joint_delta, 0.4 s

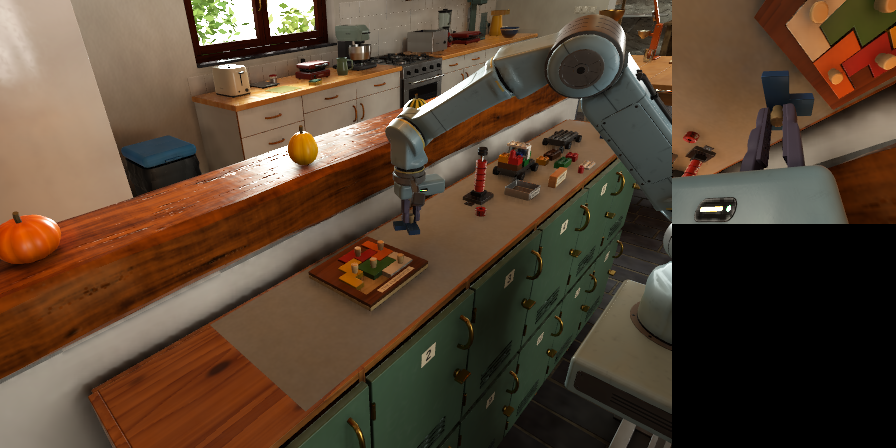R joints -34 34 -22 93 -3 65 18, 569 179 93, 0 0 -100, 49 87 0, 14. Torso joints 540. Camera 55 873 541, 65 -60 -47, -70 -71 -6

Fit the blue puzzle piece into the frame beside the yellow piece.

R354549414440555556879496
